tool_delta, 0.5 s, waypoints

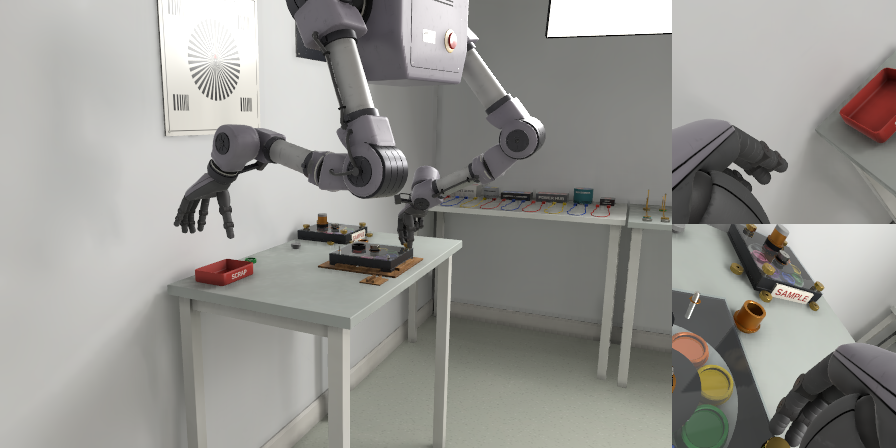R 217 372 1658, 1 100 0, -23 0 97, 26, tips 15 26 125, 22 66 125, 5 67 126, -12 41 60, -27 39 54. L -276 243 1213, 0 100 0, 78 0 -63, 96, tips 15 12 123, 26 -105 124, 5 -107 125, -16 -106 122, -40 -102 103. Base. Camera 434, 0 19 98, 100 0 0

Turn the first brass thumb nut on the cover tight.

R499499499499501392499t500501500i500500500m500500500r500499506l500499505 L500500500500500500500t500500500m500500500r500500500 B500500500
